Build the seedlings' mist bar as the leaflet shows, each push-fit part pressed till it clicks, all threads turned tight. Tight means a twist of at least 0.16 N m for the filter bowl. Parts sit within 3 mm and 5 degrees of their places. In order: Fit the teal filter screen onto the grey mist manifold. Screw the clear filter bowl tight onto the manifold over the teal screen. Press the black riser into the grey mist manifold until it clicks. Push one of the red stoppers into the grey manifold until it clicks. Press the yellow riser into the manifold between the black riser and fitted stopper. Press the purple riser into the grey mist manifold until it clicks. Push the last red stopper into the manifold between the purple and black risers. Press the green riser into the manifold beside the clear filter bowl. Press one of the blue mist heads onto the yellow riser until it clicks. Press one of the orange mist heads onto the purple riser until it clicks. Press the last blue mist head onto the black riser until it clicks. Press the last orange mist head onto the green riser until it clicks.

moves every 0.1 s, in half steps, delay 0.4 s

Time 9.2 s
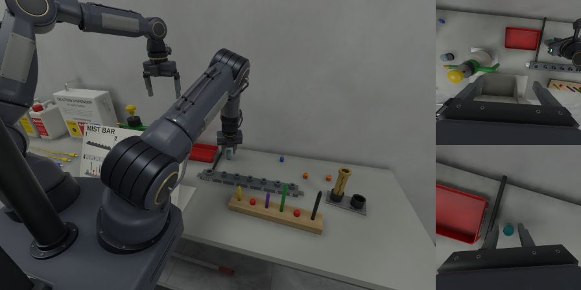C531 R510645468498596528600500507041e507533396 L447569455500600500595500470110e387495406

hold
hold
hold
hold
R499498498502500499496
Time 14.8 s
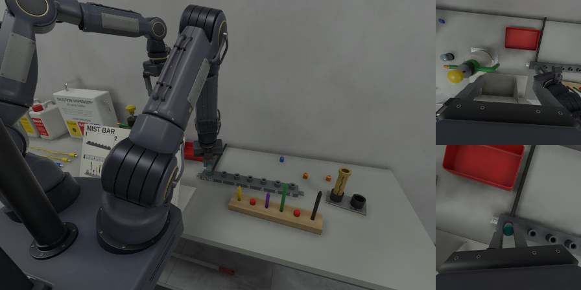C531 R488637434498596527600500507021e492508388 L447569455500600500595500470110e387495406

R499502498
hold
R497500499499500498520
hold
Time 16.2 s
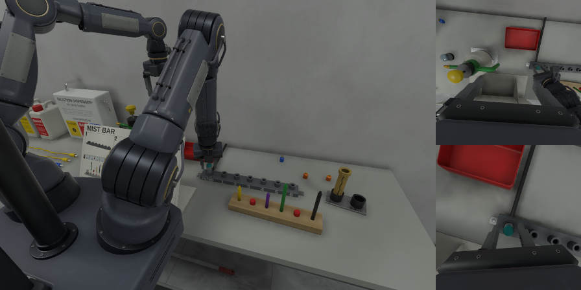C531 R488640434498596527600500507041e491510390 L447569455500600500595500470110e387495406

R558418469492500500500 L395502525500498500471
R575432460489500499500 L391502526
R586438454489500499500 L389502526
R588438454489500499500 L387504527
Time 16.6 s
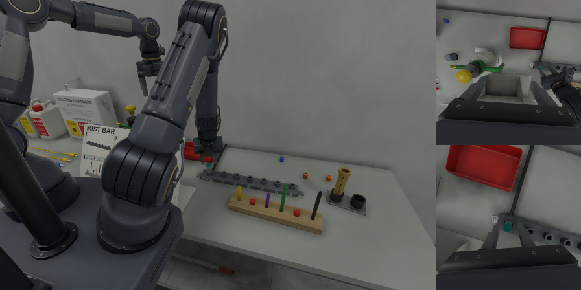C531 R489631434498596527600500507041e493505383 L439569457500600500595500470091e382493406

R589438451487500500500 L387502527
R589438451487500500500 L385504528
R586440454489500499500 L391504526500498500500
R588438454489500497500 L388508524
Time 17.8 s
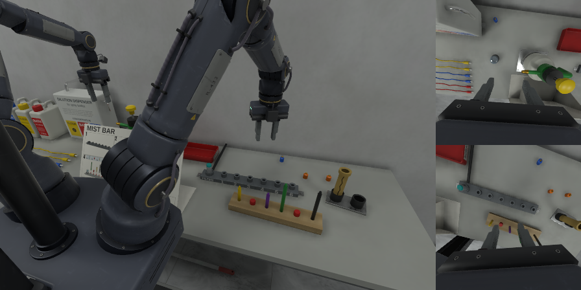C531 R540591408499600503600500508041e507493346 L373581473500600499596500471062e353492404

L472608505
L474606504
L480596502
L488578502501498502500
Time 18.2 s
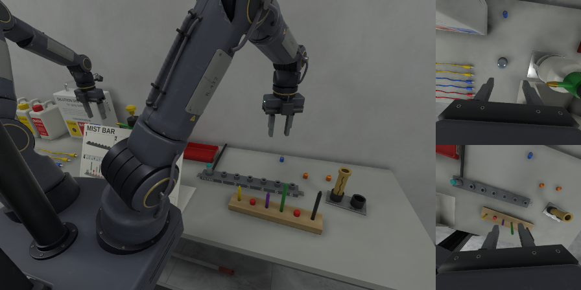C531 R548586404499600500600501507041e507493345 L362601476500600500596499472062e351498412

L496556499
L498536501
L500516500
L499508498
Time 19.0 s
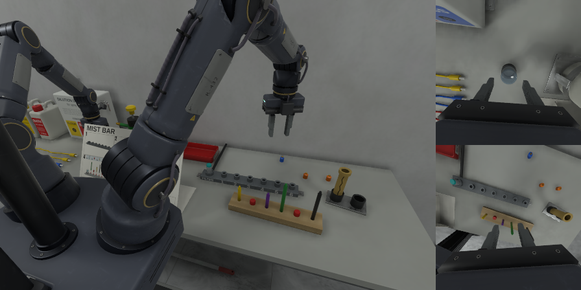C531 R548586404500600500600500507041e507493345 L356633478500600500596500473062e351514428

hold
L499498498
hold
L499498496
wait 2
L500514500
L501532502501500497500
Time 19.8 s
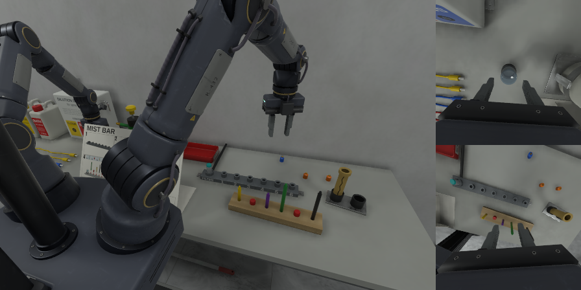C531 R548586404500600500600500507041e507493345 L356633478500600500596500473062e351514428

L501552502
L500560500
L501552497
L499532498
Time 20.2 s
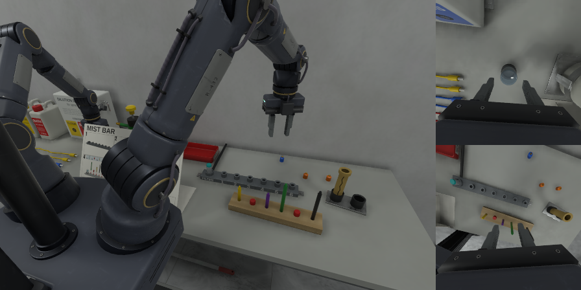C531 R548586404500600500600500507041e507493345 L356634477500600500596500473062e351514428

hold
L499502498
hold
L499500498500500500476
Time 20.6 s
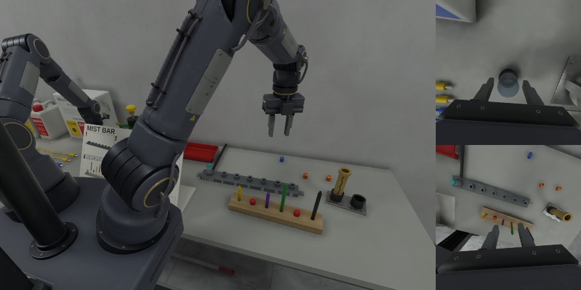C531 R548586404500600500600500507041e507493345 L356646478501600500596499473062e351522433

hold
hold
hold
hold
hold
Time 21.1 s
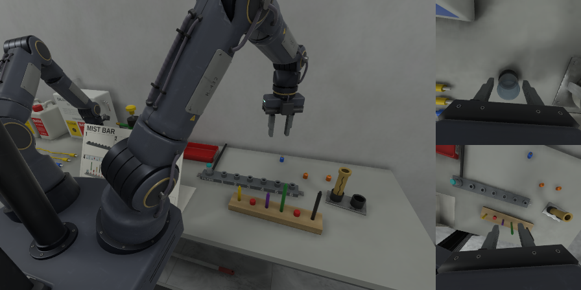C531 R548586404500600500600500507041e507493345 L356647478501600500596499473062e351523434

hold
L500498500500500500495
hold
L499498498
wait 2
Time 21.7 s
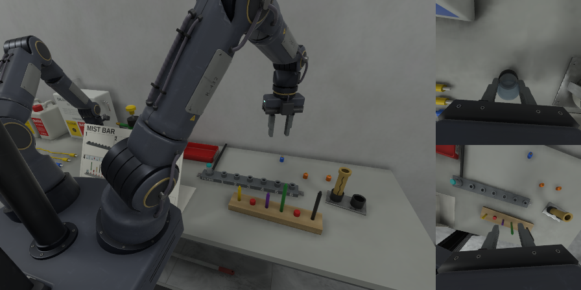C531 R548586404500600500600500507041e507493345 L356647478501600500596499473042e351523434

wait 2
L499480498
L500460500501500502500
L502432499
L507412502
L526402509500498500500
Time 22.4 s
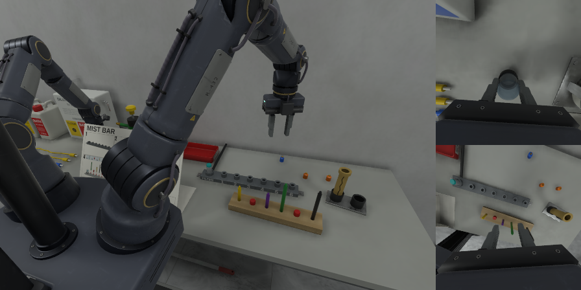C531 R548586404500600500600500507041e507493345 L356647478501600500596499473042e351523434

L547406517
L564416524500496500500
L573424527
L584436528500496500500
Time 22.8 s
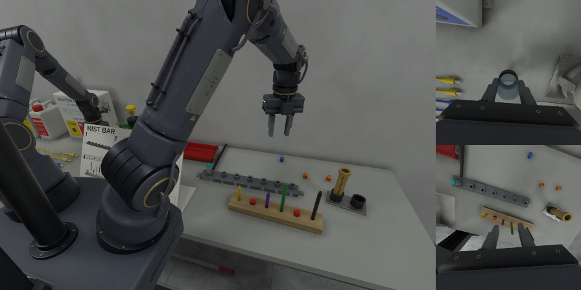C531 R548586404500600500600500507041e507493345 L356637478500600501596500473042e351515429

L591450528
L598458524500498500500
L599460521499496498500
L601462515
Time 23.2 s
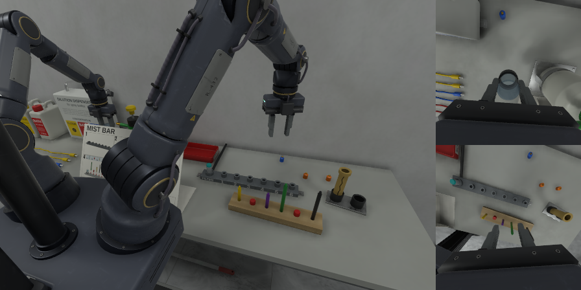C531 R548586404500600500600500507041e507493345 L369616483500600501597501475042e358507424

L602464510500498500500
L604470505500498500500
L607478500500496500500
L606494490
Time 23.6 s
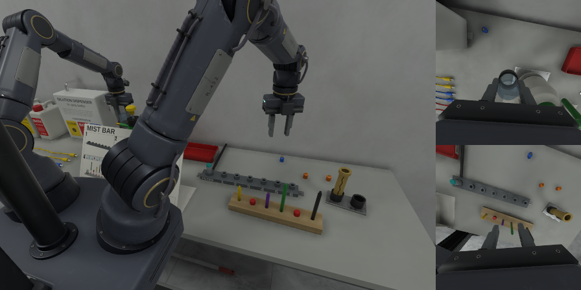C531 R548586404500600500600500507041e507493345 L389607489500600500597500478042e368508425

L606508484502498499500
L604516476502496499500
L605516467
L596516459
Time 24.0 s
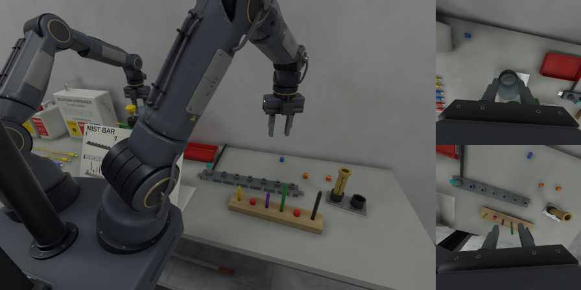C531 R548586404500600500600500507041e507493345 L412601490499600500598500480042e380510426

L596518451499498498500
L590516447499496498500
L588516439500496500500
L584516434
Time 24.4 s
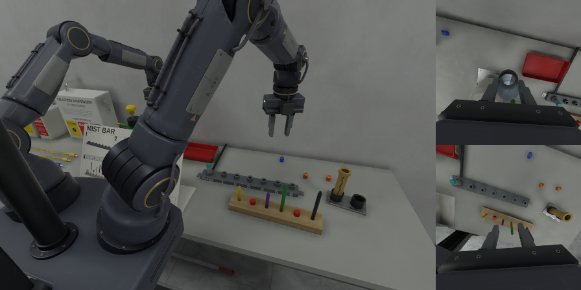C531 R548586404500600500600500507041e507493345 L434603486499600500598501482042e394515425

L580516427499498498500
L576516422499496498500
L571516419
L566516416500496500500
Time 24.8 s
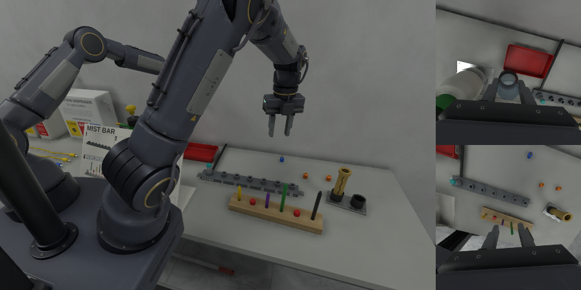C531 R548586404500600500600500507041e507493345 L454607475499600500599501484042e405518421

L563516413
L560518410
L554520412499498498500
L539534429
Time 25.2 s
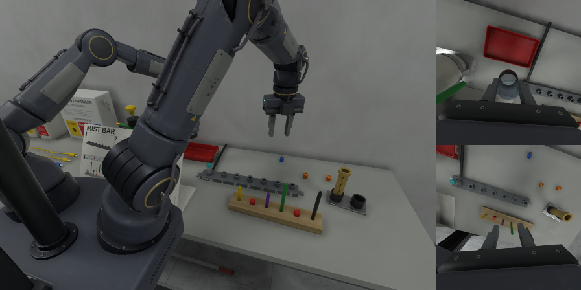C531 R548586404500600500600500507041e507493345 L469611461499600500599501486042e416519414

L523546453500498500500
L511544476
L503532491
L499516496
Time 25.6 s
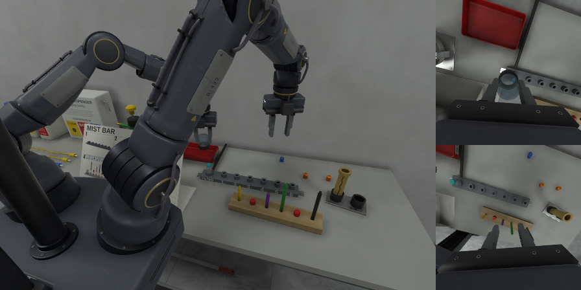C531 R548586404500600500600500507041e507493345 L483615443499600500599501488042e424520405

L497508499
hold
hold
hold
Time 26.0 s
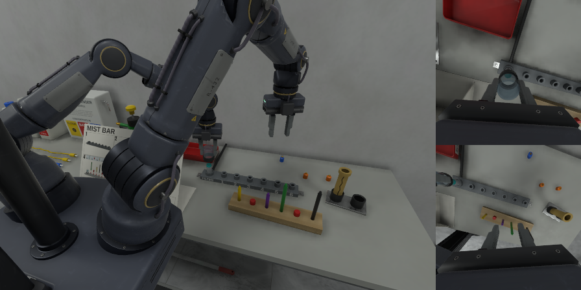C531 R548586404500600500600500507041e507493345 L488624434499600500599501489042e429524403

hold
hold
L496498499
hold
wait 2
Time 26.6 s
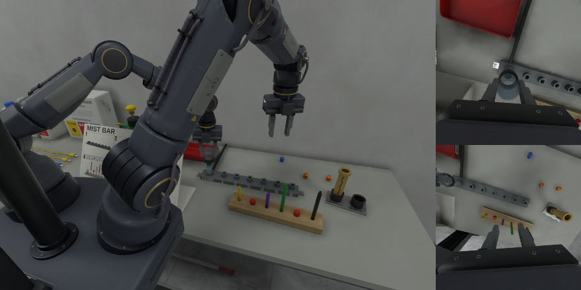C531 R548586404500600500600500507041e507493345 L488625434499600500599500489042e429525403

L497508497
L496518495
L497530497501500497500
L497538499
L497542499
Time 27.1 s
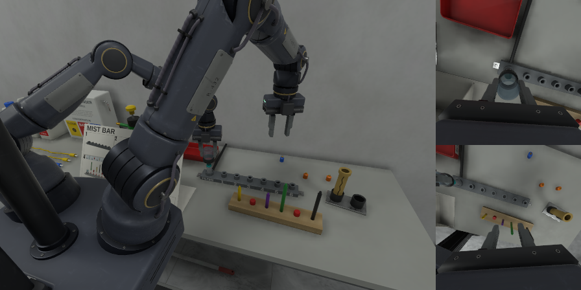C531 R548586404500600500600500507041e507493345 L488625434500600500599500489042e429525403

L497540499
L497534499
L497524499
L497516499
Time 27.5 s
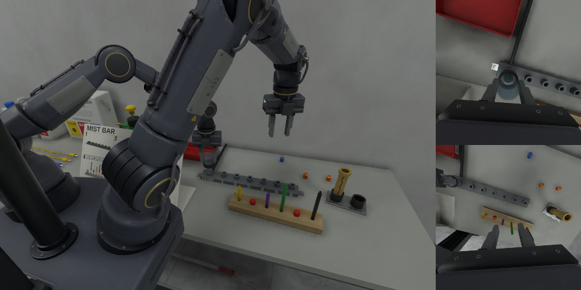C531 R548586404500600500600500507041e507493345 L488632434500600500599500489042e430527404

L497510499
L497506499
L497502499
hold
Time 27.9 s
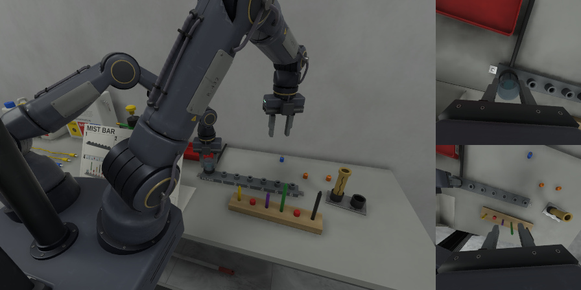C531 R548586404500600500600500507041e507493345 L488639434501600500599499489042e432532405

hold
L497502499501542502500
L496502499501584502500
L496502499500604500500
L496502499500606500500
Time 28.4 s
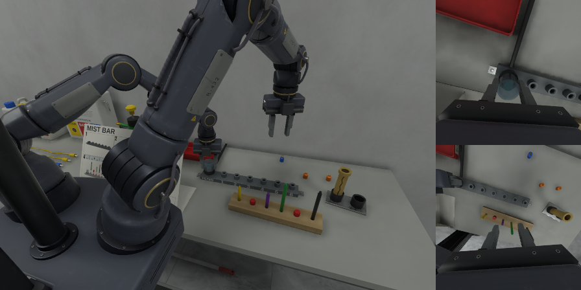C531 R548586404500600500600500507041e507493345 L488640434501600500599499489042e432533405

L496502499501604502500
L496502499501606502500
L496502499500604500500
L496502499500606500500
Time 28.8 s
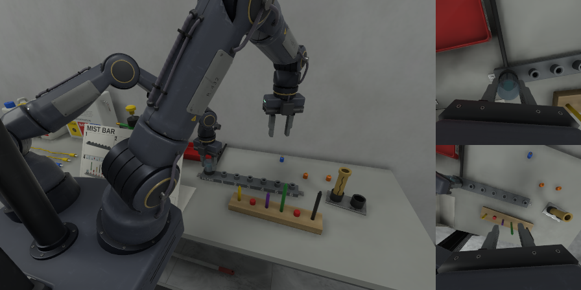C531 R548586404500600500600500507041e507493345 L488640434501600500578499438042e430534408

L496502499501606502500
L496502499501604502500
L496502499500606500500
L496502499500608500500
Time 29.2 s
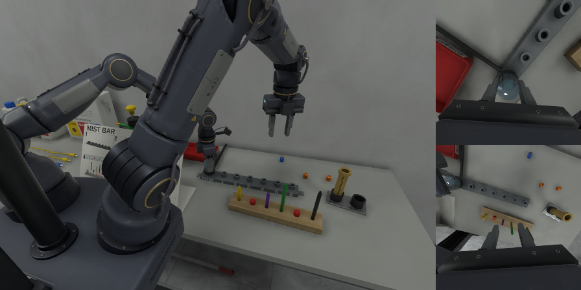C531 R548586404500600500600500507041e507493345 L488640434501600500523500403042e427535413

L496502499500606500500
L496502501500606500500
L496502501500606500500
L496502501500606500500
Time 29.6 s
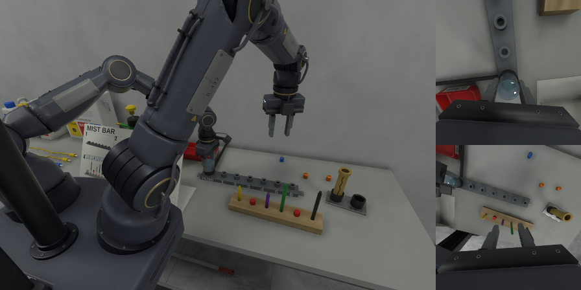C531 R548586404500600500600500507041e507493345 L488640434500600499443500418042e424538418

L496502501500606500500
L496502499500608500500
L497502499500606500500
L497502499500598500500e490524516
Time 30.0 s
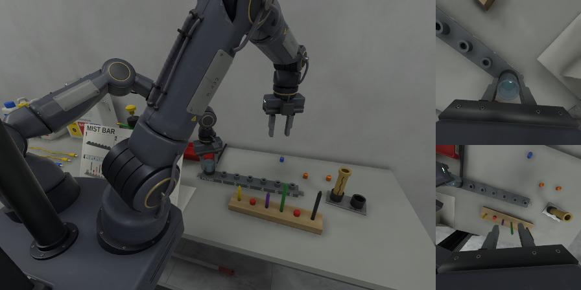C531 R548586403500600500600500507041e507493345 L488640434500600499404500471042e422541421

L496502499500562500500
L496502499500526500500
hold
hold
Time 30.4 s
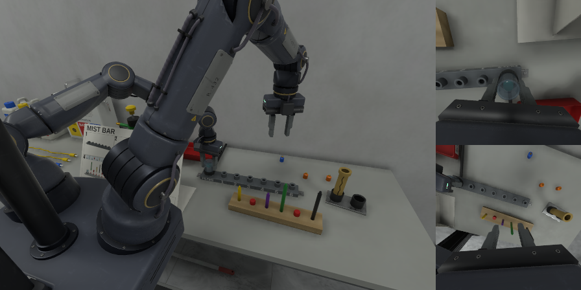C531 R548586404500600500600500507041e507493345 L488641434500600500415500553042e420544424

L496502499500500500510
hold
hold
hold
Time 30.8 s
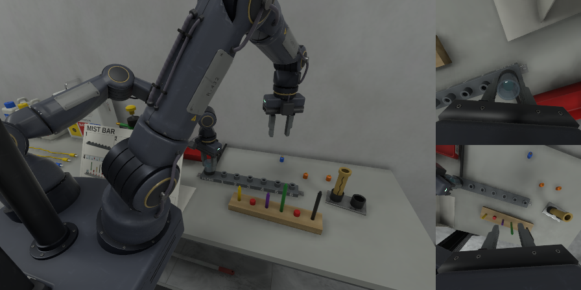C531 R548586404500600500600500507041e507493345 L488641434500600500427500568042e419546425

hold
hold
hold
L497496499
L497494499500492500500
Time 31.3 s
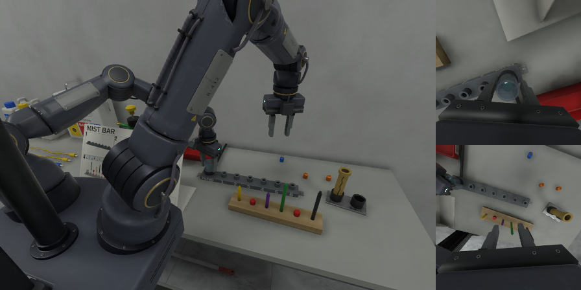C531 R548586404500600500600500507041e507493345 L488641434500600500427500568052e419546425

L497494497500456500500
L497498499500416500500
L499498498500394500500
L499498498502390499500
L497498499502390499500
L497498499500390500500
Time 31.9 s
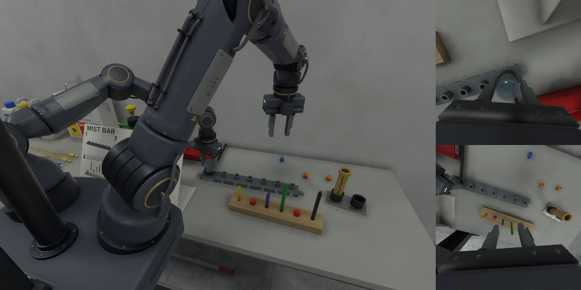C531 R548586404500600500600500507041e507493345 L488640434499600500419500559052e419545425

L497498499500390500500
L497498499500388500500
L497498499500390500500
L497498499500392500500
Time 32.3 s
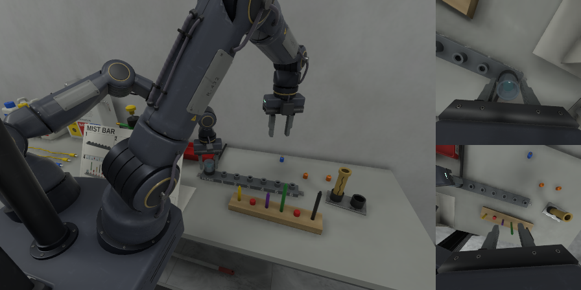C531 R548586404500600500600500507041e507493345 L488641434500600500401500484052e421542422

L499498498500392500500
L499498498500390500500
L498498501502392499500
L497498499502390499500
